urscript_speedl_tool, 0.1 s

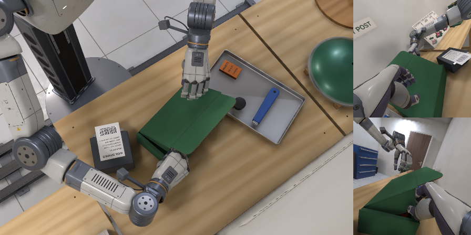R 39 1119 300, 6 81 58, 71 -45 55, 0, tips 16 41 124, 23 53 125, 4 54 127, -12 47 122, -28 49 109. L 77 1053 483, -13 97 -21, -5 21 98, 30, tips 16 -24 124, 21 -69 125, 3 -69 126, -12 -70 122, -28 -72 109. Base. Camera 1238, 5 94 35, 100 -5 0

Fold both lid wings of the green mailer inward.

speedl(in_tool([0.002, -0.011, -0.005, 0.00, 0.00, 0.00]), a=5) # right
rq_move(253) # right
set_thumb([-0.005, -0.090, 0.035]) # right
set_index([0.010, 0.055, 0.020]) # right
set_middle([-0.005, 0.090, 0.055]) # right
set_ring([0.000, 0.000, 0.000]) # right
set_little([0.000, 0.000, 0.000]) # right
speedl(in_tool([-0.020, -0.009, 0.006, -0.01, 0.01, 0.04]), a=5) # left
rq_move(175) # left
set_thumb([0.000, 0.000, 0.000]) # left
set_index([0.000, 0.000, 0.000]) # left
set_middle([0.000, 0.000, 0.000]) # left
set_ring([0.000, 0.000, 0.000]) # left
set_little([0.000, 0.000, 0.000]) # left
set_base([0.000, 0.000, 0.00])
